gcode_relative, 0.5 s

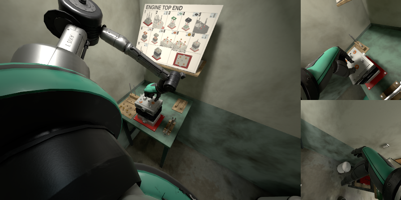R 378 -440 493, 0 0 -100, 100 0 0, 96, tips 15 -12 123, 21 106 124, 4 106 125, -13 107 122, -28 104 102. L 383 331 229, 1 7 -100, -10 -99 -7, 7, tips 15 -31 125, 15 -63 126, 6 -44 74, -10 -40 66, -21 -39 60. Base. Head 43 45. Camera 64 55 641, 51 48 -71, 68 -73 -1

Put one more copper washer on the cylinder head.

T2 G91 G1 X0.0 Y0.8 Z12.8 A0.0 B0.0 C0.0 S7.0
